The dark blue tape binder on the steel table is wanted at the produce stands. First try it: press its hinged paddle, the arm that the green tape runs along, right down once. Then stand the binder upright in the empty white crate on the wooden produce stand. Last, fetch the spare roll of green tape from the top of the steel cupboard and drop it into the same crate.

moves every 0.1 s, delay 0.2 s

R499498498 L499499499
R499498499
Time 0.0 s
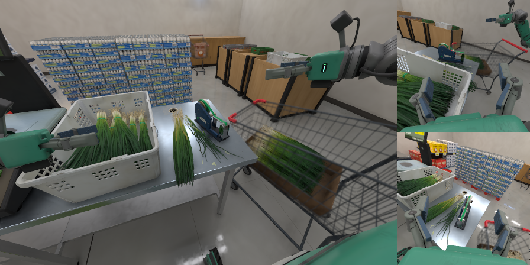C540 R553527350427526563566505575116e656550274 L439551311579517559561463430116e361490221 E480540

R497500501499500499500
R494502504497499498500
R491505508495499498500
R488508512493499497500
R484512515491499495500
R481514518489499494500
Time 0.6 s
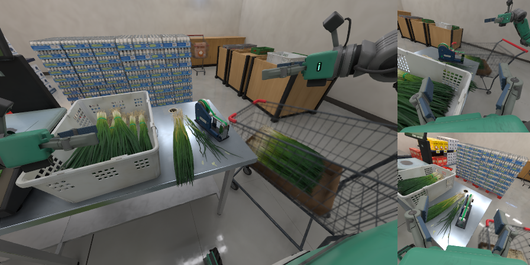C540 R551528353427530561566507575116e655546278 L438551311579518559561463430116e361490221 E480540

R478517519488499493500
R477520520487500492500
R476523521487501490500e476463534
R476525522487502489500 L500498498
R477525521488503488500
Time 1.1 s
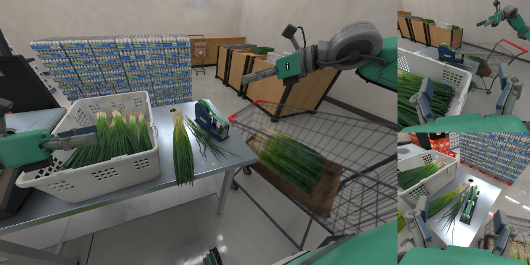C540 R540539364431552550566516574116e646528296 L438551311579518559561463430116e361490221 E480540

R478527520488504487500e463465533
R479526519489504487500e460464530
R480524518491505487500e458466527 L499499498
R483522516493505487500e457471524
R485519514494505488500e457475521
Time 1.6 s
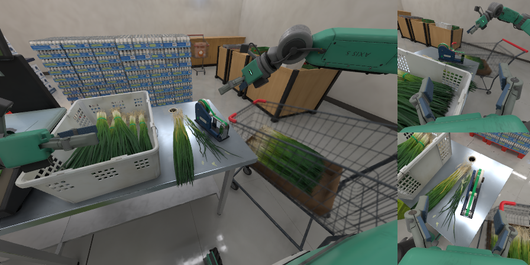C540 R530552374446574540572516567116e632513309 L439551311579518559561463430116e362490221 E480540

R487516513496505489500e459478517
R488513511497505490500e461482515
R490510509498504491500e466486512
R492507507499504493500e471489509
R495505505499503494500e477492506
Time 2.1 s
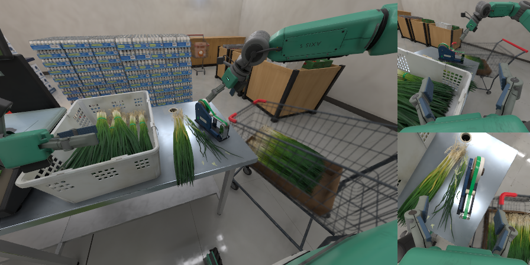C540 R522563383467587535580507559116e611500318 L439551311579517559561463430116e362490220 E480540

R497502503500502496500e483495505
R499500501
hold
R501499499500500500500
hold
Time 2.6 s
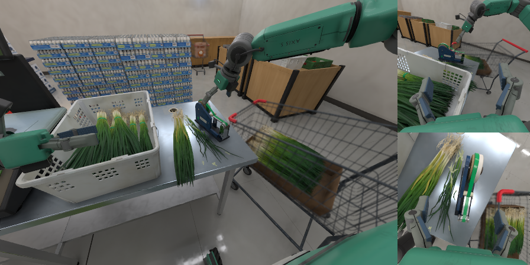C540 R519566386477591535583500555116e602496321 L439552311579517559561463430116e362490220 E480540

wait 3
R500497498
hold
hold
R501498498
hold
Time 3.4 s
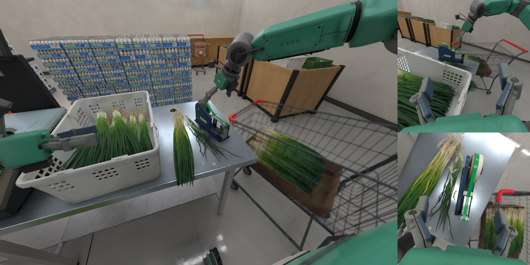C540 R519565385477591535583500555116e602496321 L439552311579517559561463430116e362490220 E480540

R501499499500500500460
R501503499500500500460
R502509499500500500460
R504514499
R505515499500499500460
R505515499500499500460
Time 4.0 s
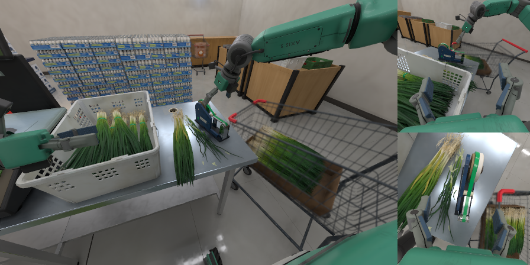C540 R520568385477591535583500555092e602498322 L439552311579517559561463430116e362490220 E480540

R504515499500500500460
R504515499500500500460
R504515499500500500460
R505514499501500500460
R505514499501499500469
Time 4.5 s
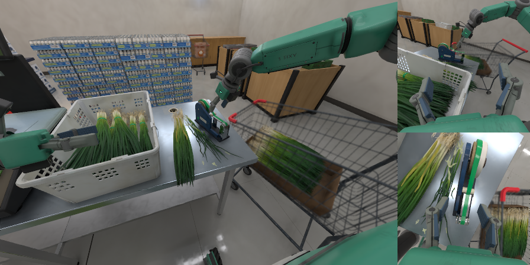C540 R522577386477591535583500556035e603501323 L439552311579517559561463430116e362490220 E480540

R504515498
R504516499
R503516499
R502516499
R501517498
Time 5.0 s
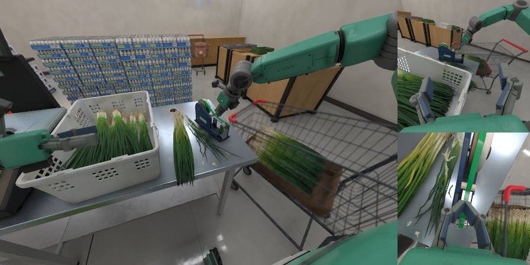C540 R524585385476591535582500557000e603503324 L439552311579517559561463430116e362490220 E480540

R500517499
R500518500
R499518501
R499516501
R499518502
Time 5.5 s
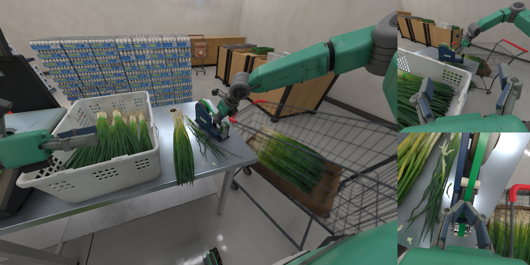C540 R524594386476590536582500557000e602507327 L439552311579517559561463430116e362490221 E480540

R498516505
R496513506
R496509506
R496506506
R497503505
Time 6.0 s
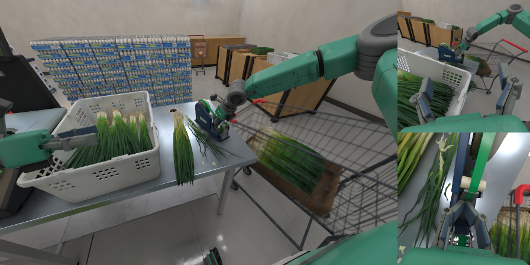C540 R523600388476590535582500557000e599510329 L439552311579517559561463430116e362490221 E480540

R498502503
hold
hold
R501499498
R503498494
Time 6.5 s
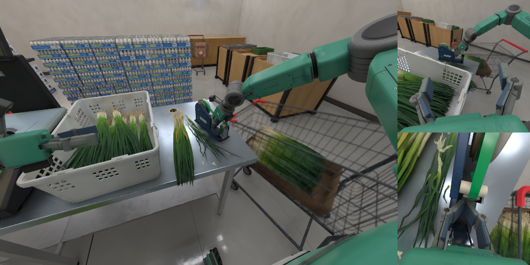C540 R522602389476591535583500556000e597511330 L439552311579517559561463430116e362490221 E480540

R505493493
R505487493
R503481495
R501478497500500500510
R499477500500500500504
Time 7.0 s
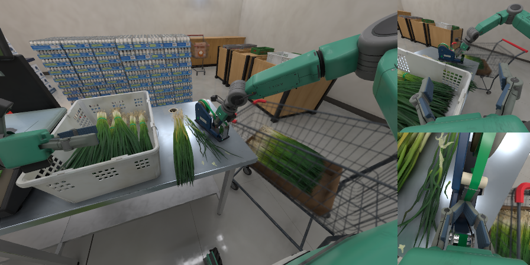C540 R525599386476591535582500557000e601508327 L439551311579517559561463430116e362490221 E480540

R498478502500500500540
R496480503500500500540
R494482504500500500540
R494484504500500500540
R493485504500500501540
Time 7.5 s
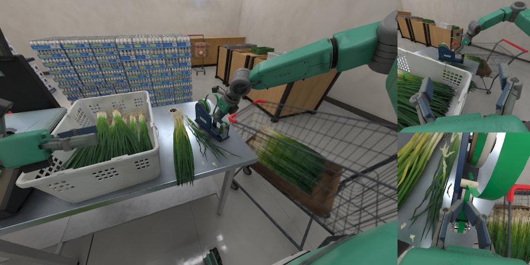C540 R524588386476591535582500557020e602504325 L439552311579517559561463430116e362490221 E480540

R495489502500500500538
R498494500
hold
hold
R498508503501500501500
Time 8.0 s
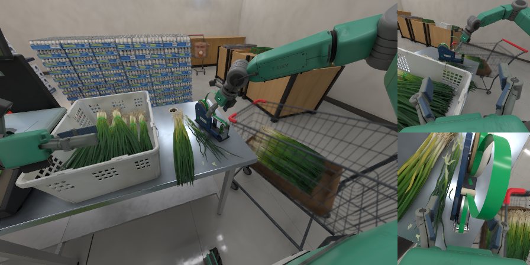C540 R522584388477591534582500557092e601503325 L439552311579517559561463430116e362490220 E480540

R495517508
R493524512
R492524513501501500500
R492523511
R494521508
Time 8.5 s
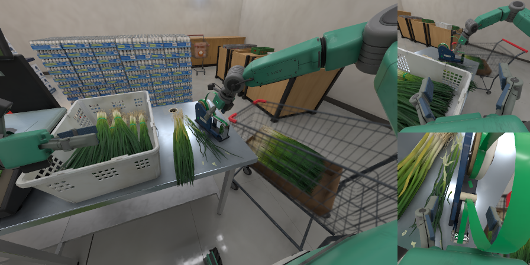C540 R520590391476591535582500557092e597507328 L439552311579517559561463430116e362490220 E480540

R495518506
R497514505
R499507502
hold
hold
